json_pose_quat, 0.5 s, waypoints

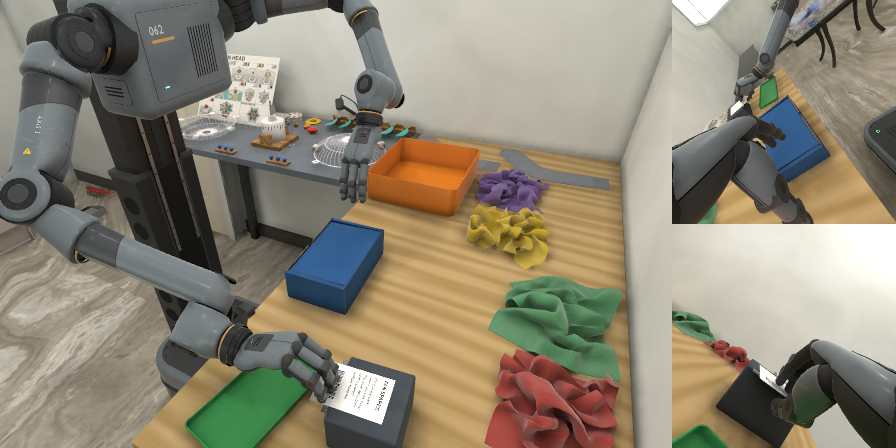R 664 -359 77, 74 8 -67, 67 8 74, 17, tips 17 30 123, 25 63 124, 6 62 124, -14 58 121. L 495 105 167, 1 10 -99, -11 99 10, 96, tips 17 13 122, 29 -106 123, 6 -107 125, -18 -107 121. Base. Camera 894 -688 639, -42 72 -55, 88 48 -4
{"right": {"position": [0.664, -0.359, 0.077], "rotation": [0.270, 0.606, 0.685, 0.301], "gripper": 0.017, "thumb": [0.017, 0.030, 0.123], "index": [0.025, 0.063, 0.124], "middle": [0.006, 0.062, 0.124], "ring": [-0.014, 0.058, 0.121]}, "left": {"position": [0.495, 0.105, 0.167], "rotation": [0.006, -0.057, 0.997, 0.052], "gripper": 0.096, "thumb": [0.017, 0.013, 0.122], "index": [0.029, -0.106, 0.123], "middle": [0.006, -0.107, 0.125], "ring": [-0.018, -0.107, 0.121]}, "base": [0.000, 0.000, 0.000]}

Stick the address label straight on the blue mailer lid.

{"right": {"position": [0.662, -0.359, 0.077], "gripper": 0.007, "thumb": [0.017, 0.036, 0.123], "index": [0.025, 0.058, 0.124], "ring": [-0.013, 0.056, 0.121]}, "left": {"position": [0.493, 0.104, 0.167], "rotation": [0.006, -0.056, 0.997, 0.051]}}
